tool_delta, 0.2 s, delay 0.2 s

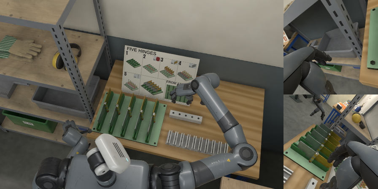R 159 1288 710, 0 100 0, -96 0 27, 52, tips 17 13 124, 27 81 125, 6 81 125, -13 40 67. L -409 1480 626, 0 100 0, 48 0 -88, 96, tips 17 13 122, 29 -106 123, 6 -107 125, -18 -107 121. Base. Camera 1537, -3 86 50, 100 3 0

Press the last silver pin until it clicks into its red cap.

done
